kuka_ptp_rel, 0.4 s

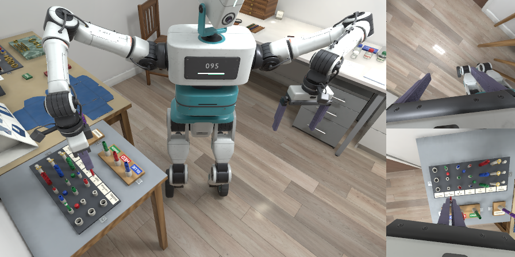R joints -26 125 13 99 -60 69 -104, 430 -429 169, 1 0 -100, -87 -50 -1, 7. L joints -17 120 34 126 121 -85 48, 327 295 242, 0 0 -100, 0 -100 0, 128. Torso joints 342. Base. Camera 919 -120 831, -70 6 -71, 4 100 4

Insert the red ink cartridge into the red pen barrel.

R: PTP_REL {A1 21.63, A2 -2.84, A3 -10.25, A4 17.26, A5 -1.32, A6 4.27, A7 8.47}
R: GRIP(0.0)
L: PTP_REL {A1 0.10, A2 0.13, A3 0.14, A4 -0.20, A5 0.25, A6 -0.19, A7 -0.09}
SET_torso({t1 -1.8})
